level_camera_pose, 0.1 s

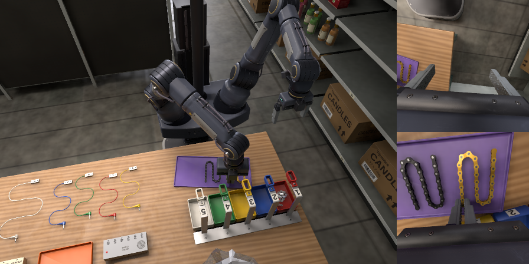R 107 919 505, 0 100 0, 100 0 -4, 5. L 338 782 703, 0 100 0, 97 0 26, 110. Camera 937, -1 78 63, 100 2 0
R527730376500600500600500496005 L585695426500600500597500526110

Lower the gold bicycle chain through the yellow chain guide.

R527725376500600496600500498000 L585696426500600500597500526110
